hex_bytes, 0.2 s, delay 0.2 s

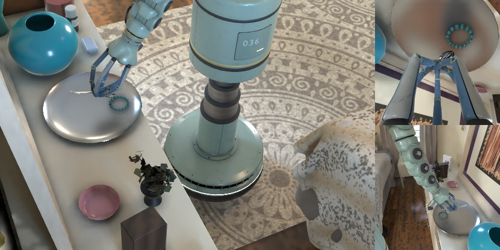R -196 1205 1171, -48 83 -27, 14 -23 -96, 0, tips 0 -3 190, -10 3 180, 3 4 190, -6 8 193, -10 -3 193. Camera 1275, 4 75 66, 100 -6 0

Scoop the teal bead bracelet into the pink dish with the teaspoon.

8047EF83C86F990838FFF8007D481D7BB8137DF8008008007D08438257E47F480F
